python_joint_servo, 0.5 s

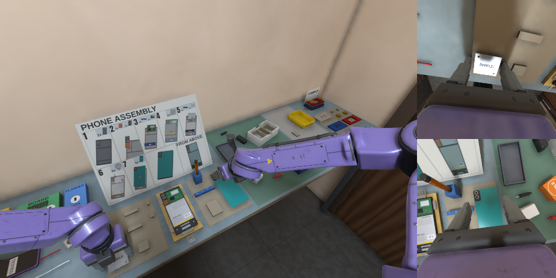R joints 115 46 46 114 43 53 55, 567 -185 886, 57 7 -82, 24 -97 9, 71. L joints 121 43 36 126 75 61 70, 383 192 823, 0 0 -100, 26 -96 0, 65. Torso joints 726. Base. Camera 132 -19 1450, 73 -17 -66, -22 -97 0
right.servo_j([2.014, 0.797, 0.810, 1.993, 0.750, 0.925, 0.969])
right.gripper.move(0.071)
left.servo_j([2.119, 0.757, 0.620, 2.205, 1.310, 1.065, 1.227])
left.gripper.move(0.065)
torso.move(0.726)
base.move(0.000, 0.000, 0.000)

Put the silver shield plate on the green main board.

left.servo_j([2.119, 0.757, 0.621, 2.204, 1.311, 1.065, 1.224])
left.gripper.move(0.058)
